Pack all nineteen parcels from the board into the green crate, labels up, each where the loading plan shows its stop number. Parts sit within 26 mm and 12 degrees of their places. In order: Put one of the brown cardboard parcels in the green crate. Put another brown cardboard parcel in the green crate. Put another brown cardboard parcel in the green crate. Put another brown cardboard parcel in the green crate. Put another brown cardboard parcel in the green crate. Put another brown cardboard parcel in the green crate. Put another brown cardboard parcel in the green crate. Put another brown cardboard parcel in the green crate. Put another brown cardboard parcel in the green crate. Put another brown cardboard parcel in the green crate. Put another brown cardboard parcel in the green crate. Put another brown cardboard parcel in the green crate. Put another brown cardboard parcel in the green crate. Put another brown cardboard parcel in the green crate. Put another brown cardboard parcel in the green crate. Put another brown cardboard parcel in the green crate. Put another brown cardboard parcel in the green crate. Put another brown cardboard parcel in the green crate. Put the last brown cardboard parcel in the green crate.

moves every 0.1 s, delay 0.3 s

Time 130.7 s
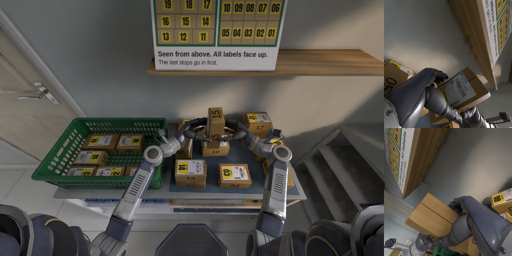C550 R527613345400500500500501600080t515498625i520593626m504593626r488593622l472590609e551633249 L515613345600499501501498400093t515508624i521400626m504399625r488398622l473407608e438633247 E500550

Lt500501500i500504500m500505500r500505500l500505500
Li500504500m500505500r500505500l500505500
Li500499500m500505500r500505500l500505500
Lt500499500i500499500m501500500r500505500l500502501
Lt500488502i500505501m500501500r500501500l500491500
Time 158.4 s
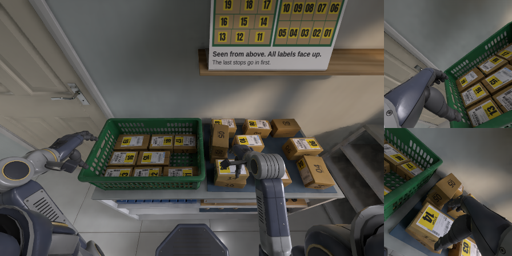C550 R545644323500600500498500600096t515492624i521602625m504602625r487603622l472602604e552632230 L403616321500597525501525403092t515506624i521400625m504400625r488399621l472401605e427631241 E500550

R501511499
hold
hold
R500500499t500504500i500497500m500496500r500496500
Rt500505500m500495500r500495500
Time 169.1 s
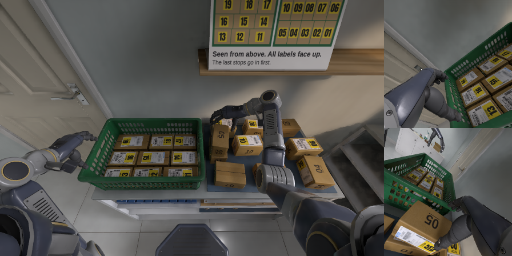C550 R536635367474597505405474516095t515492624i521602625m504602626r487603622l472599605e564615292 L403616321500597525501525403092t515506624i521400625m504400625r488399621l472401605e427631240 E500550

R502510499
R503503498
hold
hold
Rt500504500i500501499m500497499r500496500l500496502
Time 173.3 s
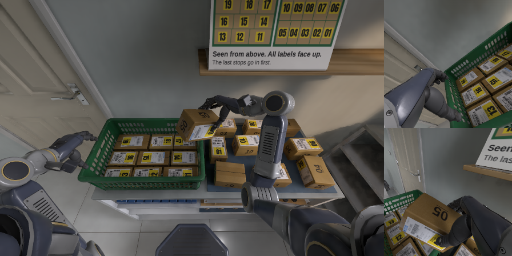C550 R512597347441581493465482592080t515501625i521599626m504593626r487594622l472595607e551624281 L403616321500597525501525403092t515506624i521400625m504400625r488399621l472401605e427631240 E500550

R487499502491514506500 L511497502502505501500t500510496i500490496m500489497r500489498l499489493
R487500501491515506500 L521494505505510503500
R487500501491515506500 L529491507506513504500r500494498l499491494
R487499501491515507500 L533490508507514504500t500503499
R486499501491515506500 L535489509508515504500
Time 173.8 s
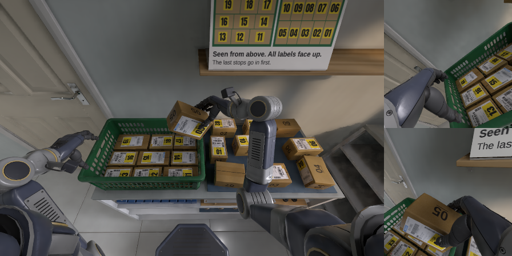C550 R504597349431573498493497600080t515501625i521599626m504593626r487593622l472595607e547625279 L406615322500596527496527404096t515513622i521393623m504392624r487392621l472397603e429631241 E500550

R486500501491515506500 L534490509508515505500
R487500502491515506500 L534490509507516505500
R487499502491514506500 L534490509507516504500
R487501501490514506500 L534490509507515504500
R487504500489514505500 L534490509508515504500e492498502
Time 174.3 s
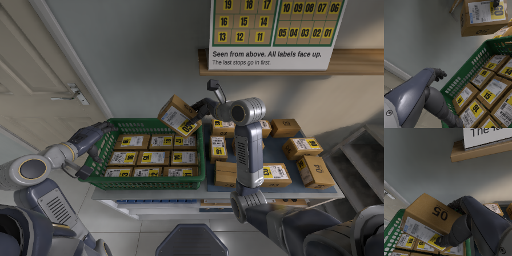C550 R496597351424565506521515597080t515501625i521599626m504593626r487593622l472595607e542624278 L423610327500592539468537413096t515517621i521390622m504389623r487389619l472393600e431632242 E500550

R490508501487511504500 L534490508508516504500
R492513501485508503500 L533490508508515504500
R496519501483506502500 L534490509507515504500
R498522501482503501500 L534490510507515504500
R500523501483501501500 L534490510508516504500
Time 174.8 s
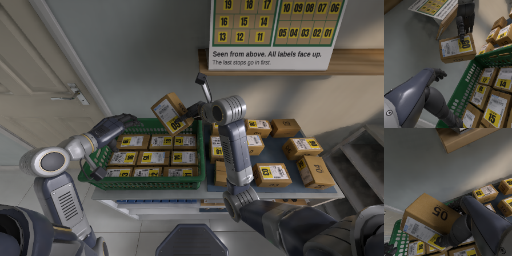C550 R489600352421560511541538583080t515501625i521599626m504593626r487593622l472595607e536622281 L442605333506586550441544432096t515517621i521390622m504389623r487389619l472393600e427630244 E500550

R501520500486500500500 L534489509508516504500
R502512499492500500500 L534489509508515504500
R501503499 L533490508508515504500
L529491507507514504500
L524492506506511503500
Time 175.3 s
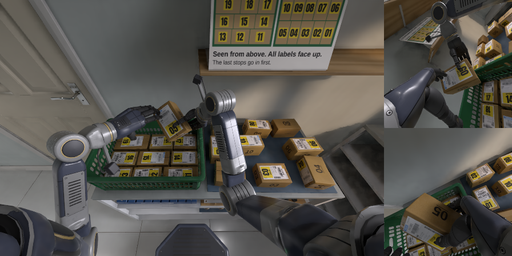C550 R488612352421561497544560567080t515501625i521599626m504593626r487593622l472595607e535620283 L460599339515580558421545459096t515517621i521390622m504389623r487389619l472393600e417626253 E500550

L515495504503506501500
L505498500501502500500
hold
L500499498
L501501500
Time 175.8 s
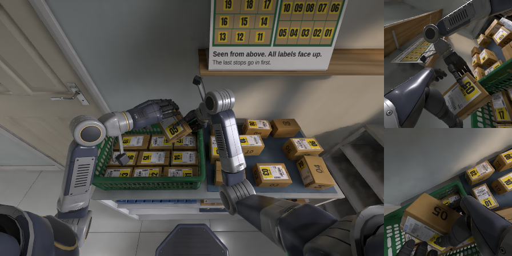C550 R488612352421561496544561566080t515501625i521599626m504593626r487593622l472595607e535620283 L473596343523575562413544479096t515517621i521390622m504389623r487389619l472393600e412622261 E500550

L502506503498498498500
L503512506497496495500e508506493
L504517510496495494500
L504519512497496494500
L505517511498498496500
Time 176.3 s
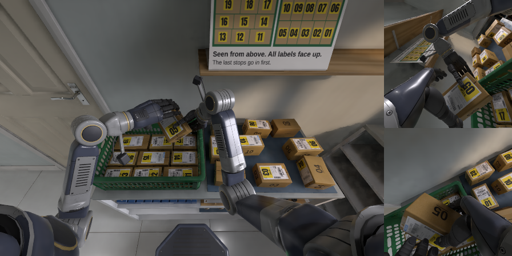C550 R488612352421561496544561566080t515501625i521599626m504593626r487593622l472595607e535620283 L473597344524576561414546476096t515517621i521390622m504389623r487389619l472393600e414624260 E500550

L505513509
L504507504
Ri499488502m502492499r499498500
hold
Lt500496502i500503502m500504502r500504502l500505503
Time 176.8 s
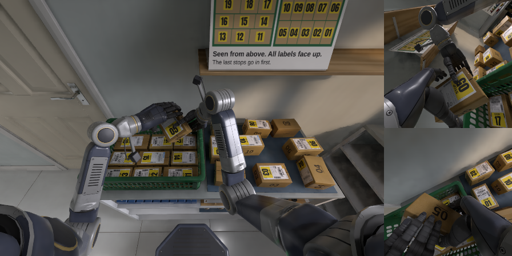C550 R488612352421561496544561566080t515501625i521599626m504593626r487593622l472595607e535620283 L475606350526577559419551470096t515517621i521390622m504389623r487389619l472393600e419626258 E500550

Lt500495503i500504503m500505503r500505502l500506504
Li500505502r500505502
Lt500495502i500506502m500505501r500504501l500504502
Lt500496501m500505500r500506500l500504502
Rm501492500r501499501l500498501 Li500498499m500505500
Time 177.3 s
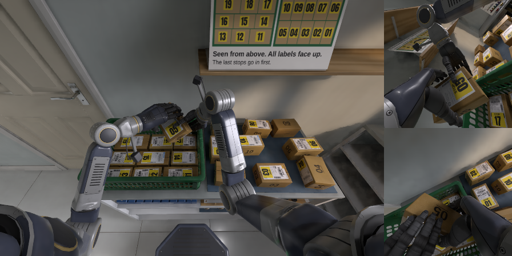C550 R488612352421561496544561566080t516501625i521599626m504593625r486593621l472595607e535620283 L475606350526576559419551470096t515513623i521394624m504393625r487393621l472399604e419626258 E500550

Lt500501500m500505500r500505500l500502501
Rr501498500 Lm500505500r500506500l500503501
Rr500496500l500499500 Lt500502500m500505500r500506500l500503501
Li501497499m500505500r500506500
Rr500498500l500501500 Lm500501500r500501500l500507502
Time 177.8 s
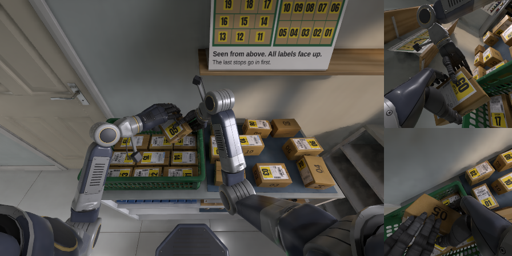C550 R488612352421561496544561566080t516501625i521599626m505593625r487593622l472595607e535620283 L475606350526576559419551470096t515512623i520398625m504401625r488401621l473404607e419626258 E500550

Lt500490503i500503501m500502500r500501501l500498499
Lt500480504i500508502m500505500
Lt500472504i500512502m500508500r500505501
Li500511502r500504500
Lt500473504i500514502m500512500r500505500l500502501
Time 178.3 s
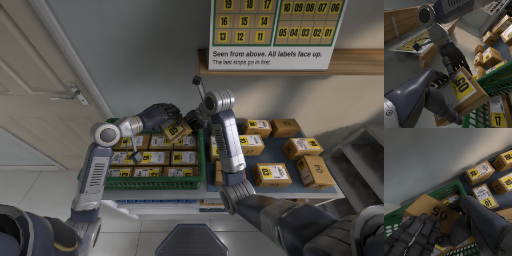C550 R488612352421561496544561566079t516501625i520599626m505592625r487592622l473595607e535620283 L475606350526576559419551470094t515510624i521399626m504403625r487403622l472406607e419626258 E500550

Rt501533497i500489502r500499500l499500500 L501499499m501513500
Lr501506501
Lt499472504i500511502m501511500
Rt500525499i500492502m500494500
Rt500508501i500497501m500498500r500499500
Rt500499500i500501500m500501500r500501500l500501500 Lm500511500r500504500
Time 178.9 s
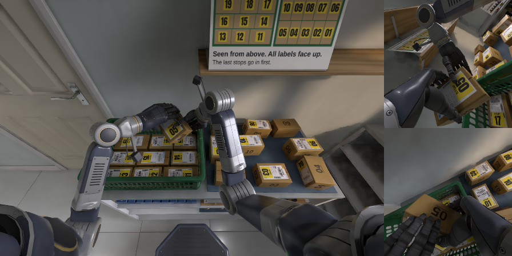C550 R488612352421561496544561566080t516501625i521599626m504593625r487593622l472595607e535620283 L475606350526577559419550470092t515509624i521402626m504404625r488404622l472407607e418626258 E500550

Rt500498500i500503499m500502500r500502500l500502499
Rt500497500i500504499m500503500r500504500l500503498
Rt500496500i500505498m500504500r500505500l500504498
Rt500492499i501513494m500509500r500508500l500507497
Ri500508497r501508500
Rt499495499i500505498
Ri500499500
